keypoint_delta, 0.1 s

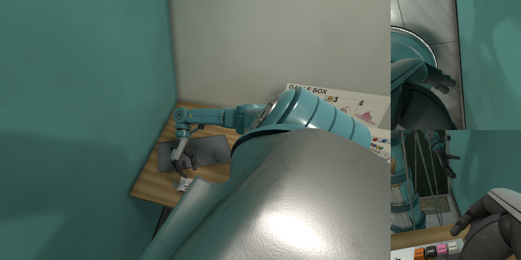R -23 603 322, 46 75 -47, -72 0 -70, 18, tips 15 23 124, 15 70 125, 7 44 75. L -284 716 -185, -38 24 89, -12 -97 21, 96, tips 15 12 123, 21 -106 124, 4 -106 125. Base. Head -58 48. Camera 694, 0 74 67, 100 0 0

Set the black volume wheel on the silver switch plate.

R514500534467500460454500480t500500500i500500500m500500499 L500500500 E501500
